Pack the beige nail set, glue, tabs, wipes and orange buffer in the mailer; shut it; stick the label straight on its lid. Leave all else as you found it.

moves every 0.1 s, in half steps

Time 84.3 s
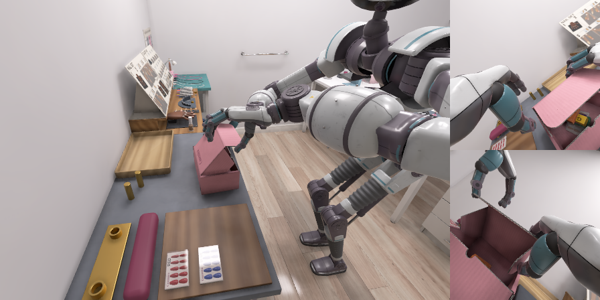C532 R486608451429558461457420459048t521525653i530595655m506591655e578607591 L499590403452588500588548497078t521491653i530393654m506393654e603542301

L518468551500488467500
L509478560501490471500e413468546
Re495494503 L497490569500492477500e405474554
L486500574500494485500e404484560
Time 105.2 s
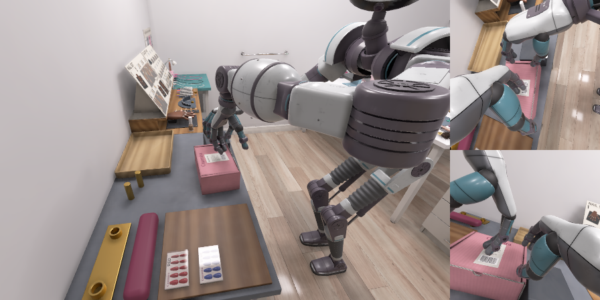C532 R490611454466588465409461490056t519515653i530592655m505592655e577622572 L506605422534589471572455448091t521497653i530386654m506387654e564535326

R483436571t502498500i500511500m500511500 L522436426514484523500e598486416
R481434579i500508500m500508500 L525442413515482527500e619494409
R481438577 L523444415515484527500e625494416
R485454562 L520458433514486521500
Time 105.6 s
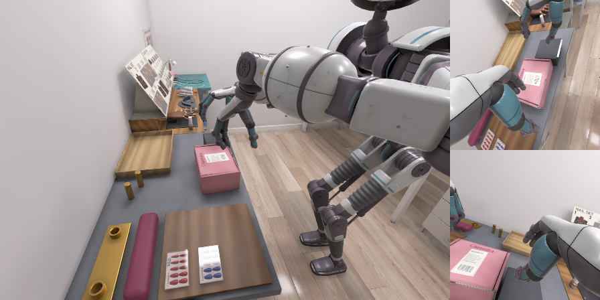C532 R486597470466587466409460490070t521513653i530603655m505603655e577612584 L510593406519597484585475453091t521498653i530386654m506387654e587533309

R490470542 L513472455510490514500
R493488522 L507490478504496507500
L500496492501498502500
hold
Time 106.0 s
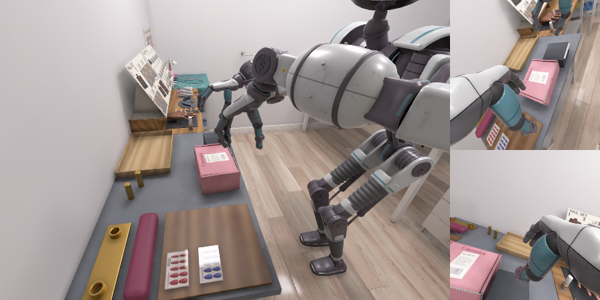C532 R485593475466588465409461490070t521513653i530603655m505603655e577609588 L512589400512599489588484456091t521498653i530386654m506387654e597534303

hold
L485510512495504495500t500499500i500503500m500502500
L467522523489508490500t500496500i500505500m500505500
L443538542484512486500i500505500
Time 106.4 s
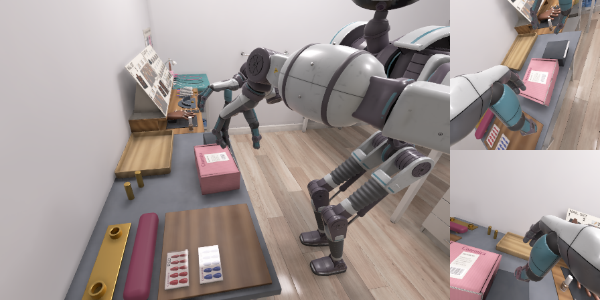C532 R485593475466588466409461490070t521513653i530603655m505603655e577609588 L509591402516598485587479455087t521496653i530389654m506389654e591533306

L427548552481514482500t500496500e380496579
L420552558478516479500t500498500i500503500e373492593
L424552557477516481500t500494500i500504500m500502500
L438552554482514486500t500499500i500499500m500501500
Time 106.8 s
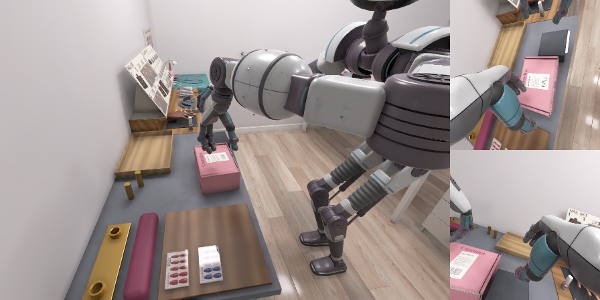C532 R484593475466588466409461490070t521513653i530603655m505603655e577609588 L494601412528591469577460450079t521492653i530394654m506392654e566533324

L454554545487510491500i500498500
L473550532493506496500m500499500
L489544521
L499530511
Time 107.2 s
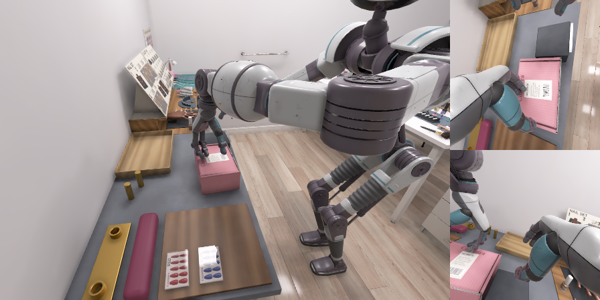C532 R484593475466588466409461490070t521513653i530603655m505603655e577609588 L487611419531587462572452450080t521492653i530392654m506392654e555537335

L501518504
hold
hold
hold
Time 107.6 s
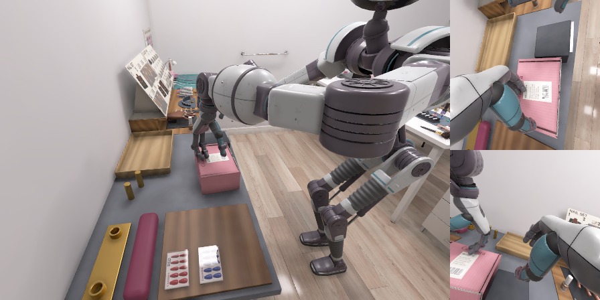C532 R485593475466588466409461490070t521513653i530603655m505603655e577609588 L487613420530588462573453449079t521492653i530394654m506392654e555538336

hold
L502506499i500497500
hold
L501508498
Li501496501
hold
Li501495500
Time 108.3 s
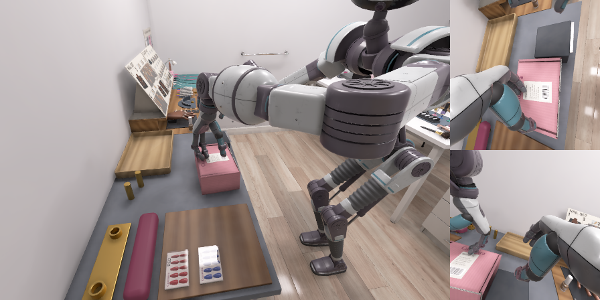C532 R485593475466588466409461490070t521513653i530603655m505603655e577609588 L487613420529588463573454449079t521492653i529394655m506392654e555538335

Li501494500
hold
Li501493500
hold
L498500501500500500500t500502500i501491499m500498500
L500494500499500498500t500505500i501486499m500495500
L503486497i501486499
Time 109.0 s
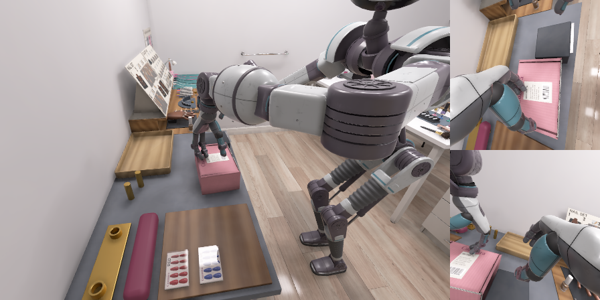C532 R485593475466588466409461490070t521513653i530603655m505603655e577609588 L487612420529588463573455449084t521494653i530389655m506390654e556538335

L509470494498498499500i501490499
L517454485501496502500i500497499
L534446471508492508500i499505500
L552448455514490513500i499507501
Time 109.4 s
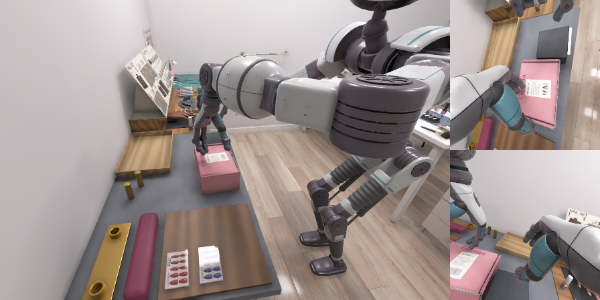C532 R484593476466588465409461490070t521513653i530603655m505603655e577609588 L491604417528589465575457450093t521497653i531381654m506387654e560535330

L566450444519488516500e593488414
L571454440521486515500e609490410
L571456440521484515500i500501500
L566460445518486514500
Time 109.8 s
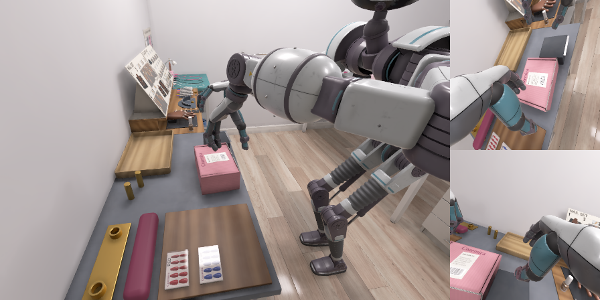C532 R485593475466588465409461490070t521513653i530603655m505603655e577609588 L503596407520595478583471452090t521497653i530386655m506387654e582534312

L551472458513490511500
L534482472510494506500
L515492486504496501500
hold
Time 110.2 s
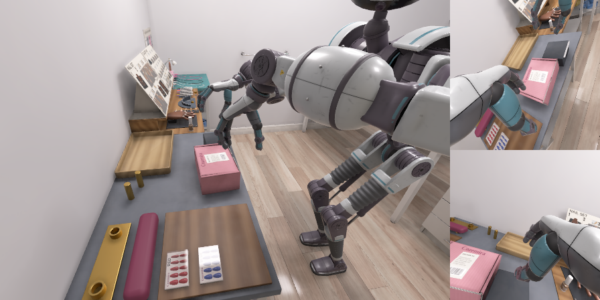C532 R485593475466588465409461490070t521513653i530603655m505603655e577609588 L512590400514598488588483456090t521497653i530387655m506387654e597535303

hold
hold
hold
hold
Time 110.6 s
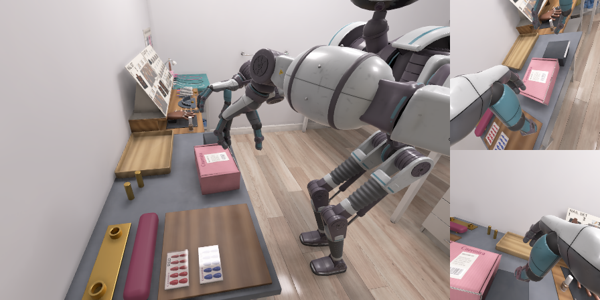C532 R485593475466588466409461490070t521513653i530603655m505603655e577609588 L512590400514598488588482456090t521497653i530387655m506387654e597535304

hold
hold
hold
hold
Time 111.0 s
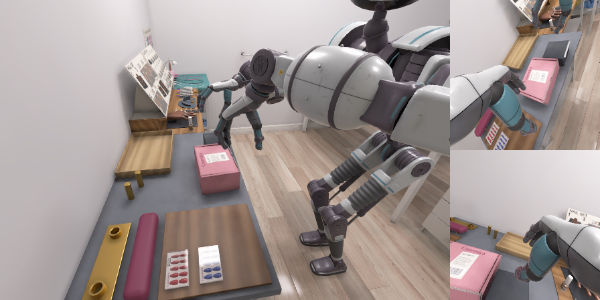C532 R485593475466588466409461490070t521513653i530603655m505603655e577609588 L512590400514598488588482456090t521497653i530387655m506387654e597535304

hold
hold
hold
hold
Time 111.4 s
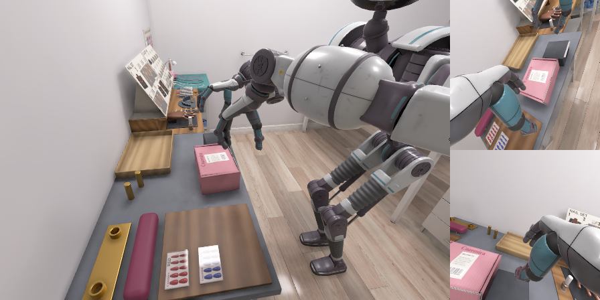C532 R485593475466588466409461490070t521513653i530603655m505603655e577609588 L512590400514598488588482456090t521497653i530387655m506387654e597535304

done
